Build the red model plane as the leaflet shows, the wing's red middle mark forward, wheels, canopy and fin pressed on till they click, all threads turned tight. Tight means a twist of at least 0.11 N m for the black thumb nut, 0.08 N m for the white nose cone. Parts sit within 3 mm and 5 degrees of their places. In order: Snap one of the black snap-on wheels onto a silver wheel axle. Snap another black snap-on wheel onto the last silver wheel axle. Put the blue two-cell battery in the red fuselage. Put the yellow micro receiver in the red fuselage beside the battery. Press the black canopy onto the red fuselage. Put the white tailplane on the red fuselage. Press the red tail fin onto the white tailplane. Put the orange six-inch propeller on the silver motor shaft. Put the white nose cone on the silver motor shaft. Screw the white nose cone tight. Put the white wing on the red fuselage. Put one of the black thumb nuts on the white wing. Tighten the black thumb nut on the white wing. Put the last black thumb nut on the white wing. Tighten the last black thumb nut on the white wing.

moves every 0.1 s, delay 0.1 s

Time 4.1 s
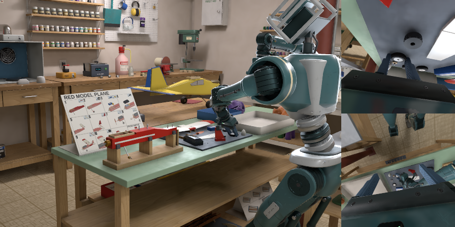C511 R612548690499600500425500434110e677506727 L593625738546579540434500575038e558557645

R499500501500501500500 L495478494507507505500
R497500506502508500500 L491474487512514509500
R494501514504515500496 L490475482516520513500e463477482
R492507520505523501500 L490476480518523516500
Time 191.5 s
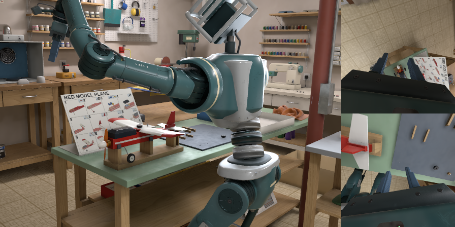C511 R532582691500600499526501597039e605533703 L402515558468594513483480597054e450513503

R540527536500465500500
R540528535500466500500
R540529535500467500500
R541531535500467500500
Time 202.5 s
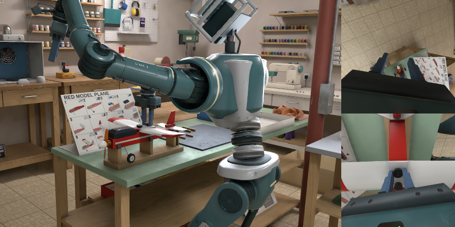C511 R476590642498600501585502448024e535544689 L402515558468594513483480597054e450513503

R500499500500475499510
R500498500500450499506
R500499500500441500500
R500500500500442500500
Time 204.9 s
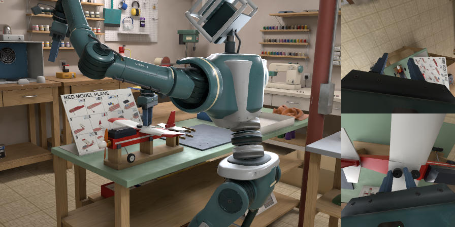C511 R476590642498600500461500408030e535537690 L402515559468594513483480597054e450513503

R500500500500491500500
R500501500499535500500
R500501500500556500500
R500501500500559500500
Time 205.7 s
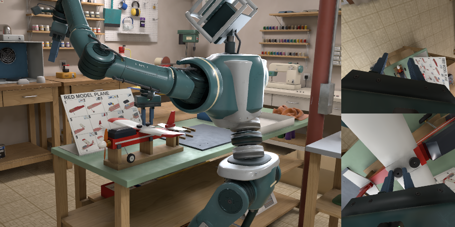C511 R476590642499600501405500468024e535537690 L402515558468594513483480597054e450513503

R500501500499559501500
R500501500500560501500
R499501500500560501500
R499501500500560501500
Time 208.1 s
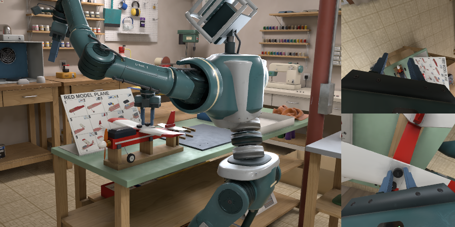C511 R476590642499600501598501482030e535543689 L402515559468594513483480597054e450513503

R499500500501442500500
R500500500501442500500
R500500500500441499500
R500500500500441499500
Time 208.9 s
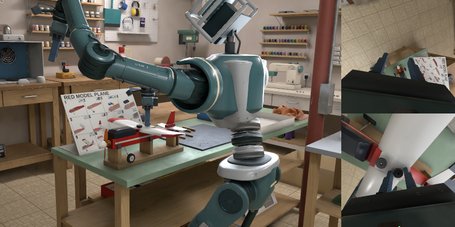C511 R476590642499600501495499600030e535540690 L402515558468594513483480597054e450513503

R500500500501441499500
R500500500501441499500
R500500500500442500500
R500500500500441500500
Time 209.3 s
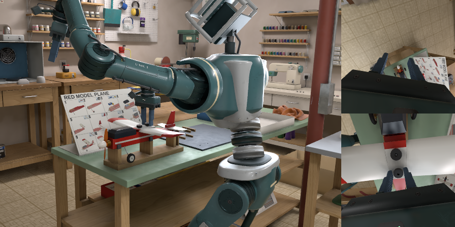C511 R476590642499600501413499549030e535539690 L402515558468594513483480597054e450513503

R500500500500441499500
R500500500500441499500
R500500500500440500500
R500500500500440500500
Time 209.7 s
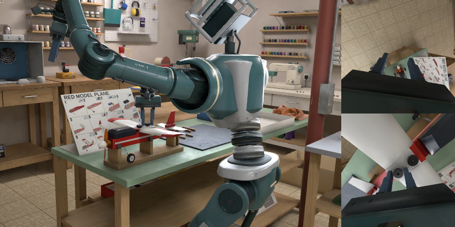C511 R476590642499600501407499463030e535538690 L402515558468594513483480597054e450513503

R500499500501440499500
R500500500501441499500
R500500500500441499500
R500500500500449500491
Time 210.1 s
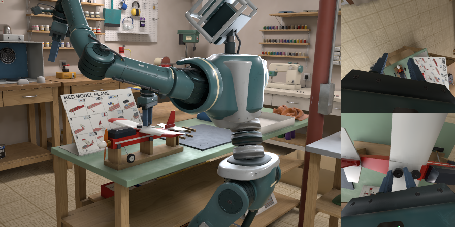C511 R476590642499600501471501404030e535537690 L402515558468594513483480597054e450513503

R500500500500490500500
R500500500500536500500
R500500500500556500500e500499500
R500500500500558501500
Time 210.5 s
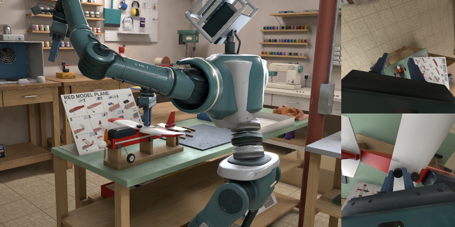C511 R476590642499600501465501406024e535537690 L402515558468594513483480597054e450513503

R500500500500559501496
R500500500499560501500
R500500500499558501500
R500500500499558501500
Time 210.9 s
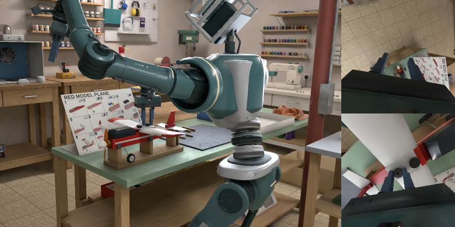C511 R476590642499600501405499468024e535537690 L402515558468594513483480597054e450513503

R500500500500560501500
R500500500500559501500
R500500500500558501500
R499500500500559501500e500500500
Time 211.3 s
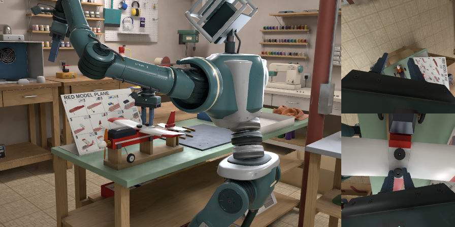C511 R476590642499600501416499554024e535539690 L402515558468594513483480597054e450513503

R499500500500560501500
R500500500500560501500
R500500500500559501500
R500500500500559500500
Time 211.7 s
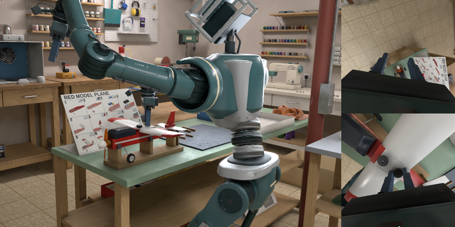C511 R476590642499600501479499598024e535540690 L402515559468594513483480597054e450513503

R500500500500559500500
R500500500500559501500
R500500500500559501500
R500500500500559501500
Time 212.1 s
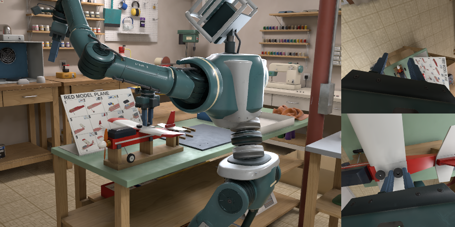C511 R476590642498600501572500569024e535541689 L402515558468594513483480597054e450513503

R500500500499559501500
R500500500499559501500e500501500
R500500500500559501500
R500500500500555500500
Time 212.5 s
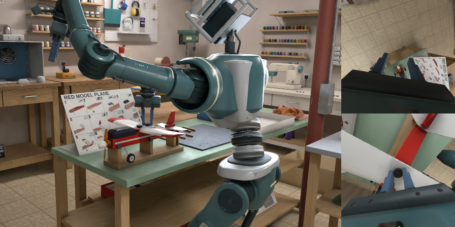C511 R476590642499600501600501498024e535543689 L402515558468594513483480597054e450513503

R500500500500534500500
hold
hold
R500500500500500500500
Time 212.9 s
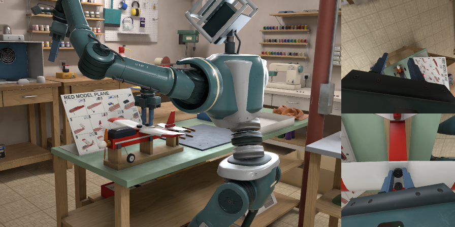C511 R476590642499600501585501448024e535543689 L402515559468594513483480597054e450513503

R500500500500496500510
R500500500500475500506
R500500500500453500500
R500500500500443500500
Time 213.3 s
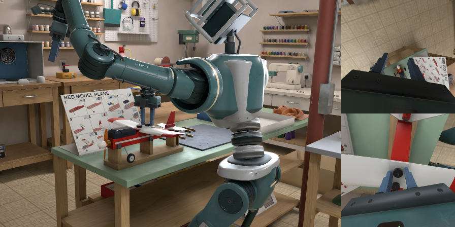C511 R476590642499600501596501472030e535543689 L402515558468594513483480597054e450513503

R500500500500442500500
R500500500500441500500
R500500500501440500500
R500500500501442500500
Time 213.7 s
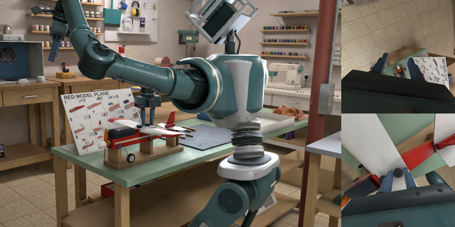C511 R476590642498600500582501557030e535542690 L402515558468594513483480597054e450513503

R500500500500441499500
R500500500500442499500
R500500500500441500500
R500500500500440500500
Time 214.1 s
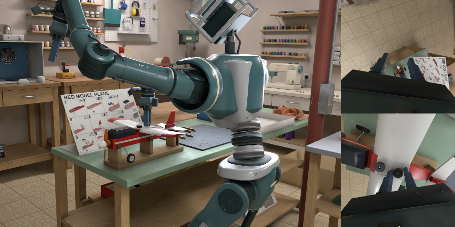C511 R476590642499600500507500600030e535540690 L402515558468594513483480597054e450513503

R500500500501440500500
R500500500501441500500
R500500500500441499500
R500500500500442499500
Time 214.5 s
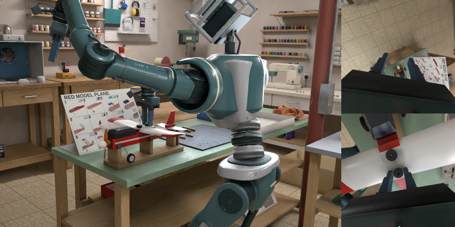C511 R476590642498600501426498567030e535539690 L402515558468594513483480597054e450513503

R500500500500441500500
R500500500500441500500
R500500500501441499500
R500500500501442499500
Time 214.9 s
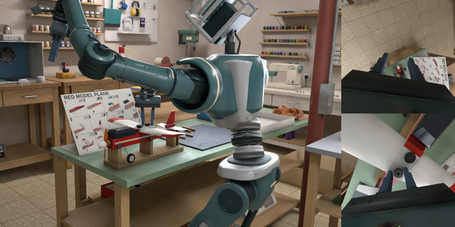C511 R476590642499600501401499483030e535538690 L402515558468594513483480597054e450513503

R500500500500442499500
R500500500500441500500
R500500500500441500500
R500500500500441499500
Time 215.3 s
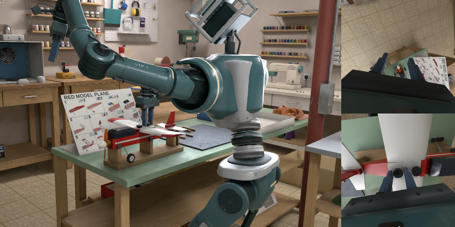C511 R476590642498600501451500413030e535537690 L402515559468594513483480597054e450513503

R500500500500449499491
R500500500500491500500
R500500500500536500500
R500500500500555500500
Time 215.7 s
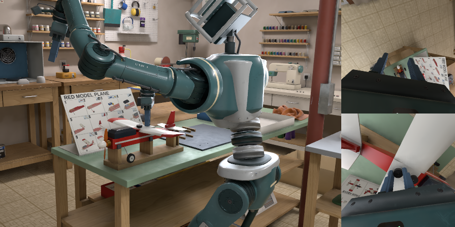C511 R476590642499600501487500401024e535537690 L402515558468594513483480597054e450513503

R500500500500559501496e500499500
R500500500500559501500
R500500500500559501500
R500500500500559501500
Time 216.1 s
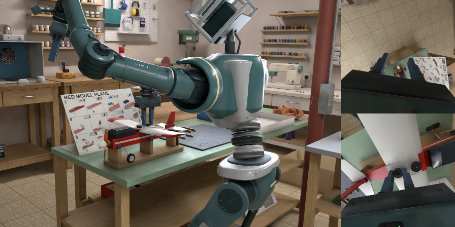C511 R476590642499600501414500448024e535537690 L402515558468594513483480597054e450513503

R500500500500559501500
R500500500500559501500
R500500501500559501500
R500500501500559501500
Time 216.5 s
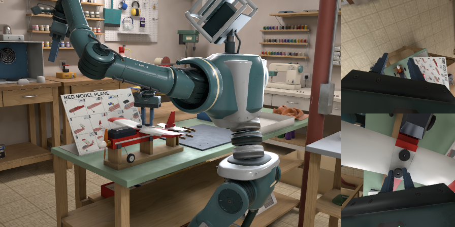C511 R476590642499600501406499534024e535538690 L402515558468594513483480597054e450513503

R500500501500559501500
R500500500500559501500
R500500500500559501500e500500500
R500500500500559501500
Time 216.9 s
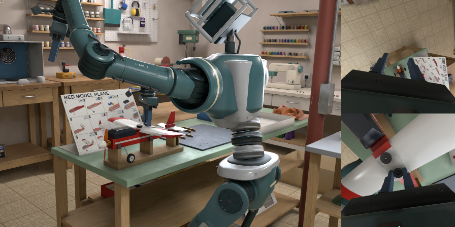C511 R476590642499600501458499591024e535540690 L402515558468594513483480597054e450513503

R500500500500559501500
R499500500500559500500
R499500500500559500500
R500500500500560500500
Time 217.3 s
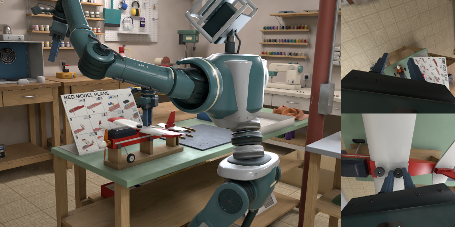C511 R476590642499600500544500590024e535541690 L402515559468594513483480597054e450513503

R500500500500559501500
R500500500500559501500
R500500500500558500500
R500500500500560500500
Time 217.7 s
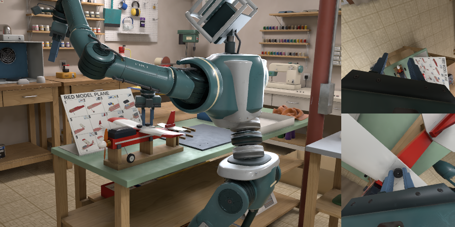C511 R476590642498600501599501510024e535542689 L402515558468594513483480597054e450513503

R500500500500556500500
R500500500500534500500
hold
R500500500500502500500
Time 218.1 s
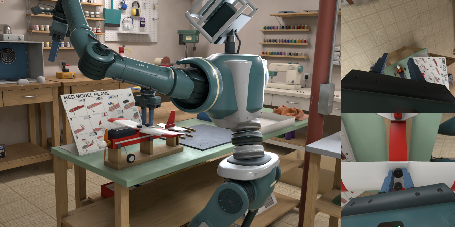C511 R476590642499600501586501448024e535544689 L402515559468594513483480597054e450513503

hold
hold
R500500500501475500510
R500500500501450500506
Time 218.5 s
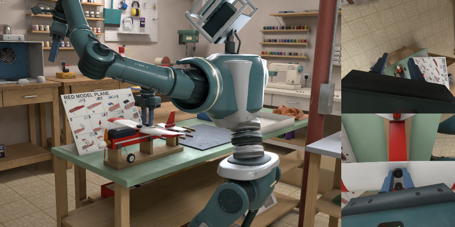C511 R476590642499600501588501452024e535544689 L402515559468594513483480597054e450513503

R500500500500442500500
R500500500500440500500
R500500500500440500500
R500500500500442499500
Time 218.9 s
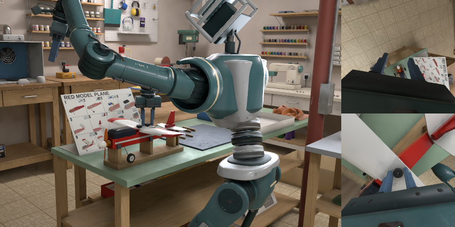C511 R476590642498600501592501538030e535543689 L402515559468594513483480597054e450513503

R500500500501442499500
R500500499501441500500
R500500499500441500500
R500500500500441499500
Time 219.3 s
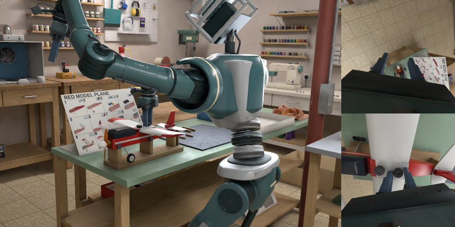C511 R476590642498600501528500596030e535541689 L402515558468594513483480597054e450513503

R500500501500442499500
R500500500500441500500
R500500500500441500500
R500500500500441500500
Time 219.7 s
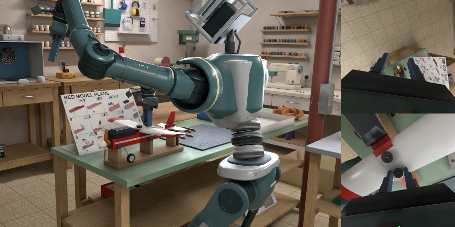C511 R476590642499600501443499582030e535540690 L402515558468594513483480597054e450513503

R500500500500440499500
R500500500501441499500
R500500500500442500500
R500500500500441500500
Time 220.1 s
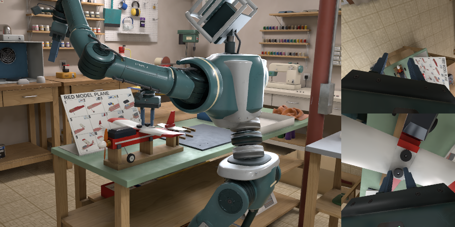C511 R476590642499600501400499507030e535539690 L402515558468594513483480597054e450513503

R500500500500441500500
R500500500501440499500
R500500500501441499500
R500499500500441499500
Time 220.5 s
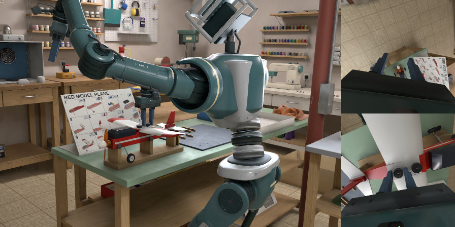C511 R476590642499600501433500426030e535538690 L402515558468594513483480597054e450513503

R500500500500441499500
R500500500500449500491
R500500500500491500500
R500500500500536500500e501498501
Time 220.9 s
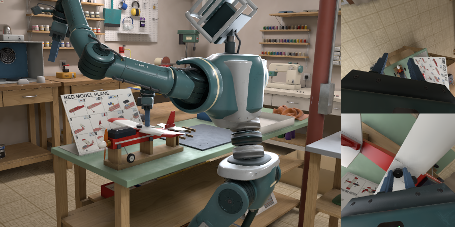C511 R476590642499600501502501400024e535537690 L402515558468594513483480597054e450513503

R500500500500556500500
R500500500500559501500
R500500500500559501496
R500500500499559500500
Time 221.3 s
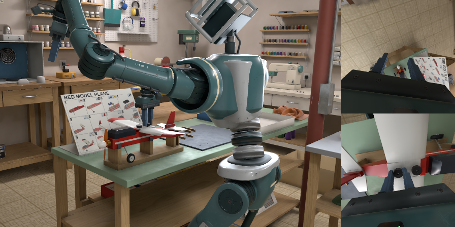C511 R476590642499600501428500431024e535537690 L402515558468594513483480597054e450513503

R500500500499559501500
R500500500500558501500
R500500500500559501500
R500500500500559501500
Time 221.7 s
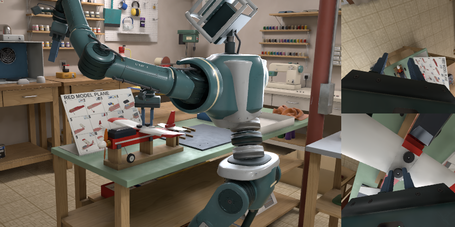C511 R476590642499600501401499512024e535538690 L402515558468594513483480597054e450513503

R500500501500560501500
R500500501500560501500
R500500500500559501500
R500500500500559501500
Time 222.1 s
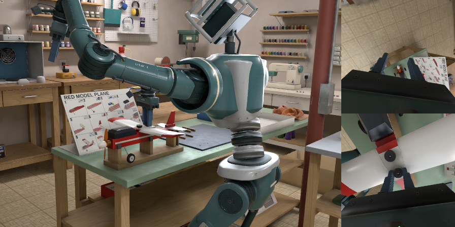C511 R476590642499600501448499585024e535539690 L402515558468594513483480597054e450513503

R500500500500560500500e500500500
R500501500500559500500
R500500500500558501500
R500500500500559501500
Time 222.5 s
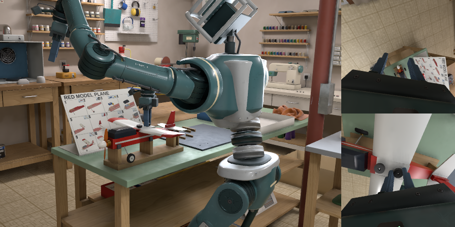C511 R476590642499600501534500594024e535540690 L402515559467594513483480597054e450513503

R500500500500560500500
R500500500499558500500
R500500500500559501500
R500500500500559501500
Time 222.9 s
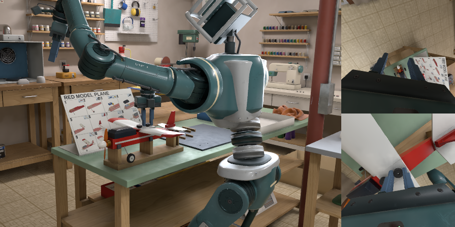C511 R476590642499600501591501542024e535542689 L402515558468594513483480597054e450513503

R499500500500560501500
R499500500500556501500
R500500500500535501500
hold
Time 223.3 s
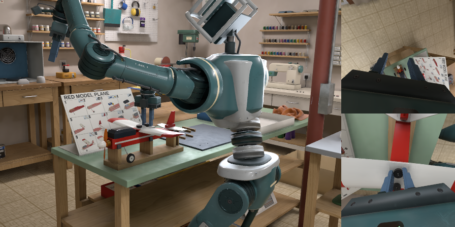C511 R476590642499600501591502458024e535544689 L402515558468594513483480597054e450513503

R500500500500502500495
hold
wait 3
R500500500500476500510
R500500500500452499506
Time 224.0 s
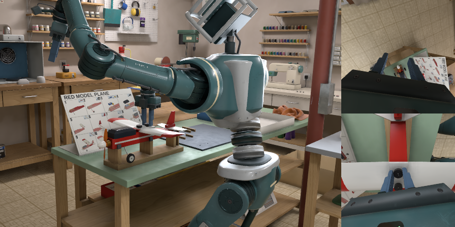C511 R476590642499600501588502453025e535544689 L402515559468594513483480597054e450513503

R500500500500444499500
R499500500500443500500
R500500500500443500500
R500500500500443499500
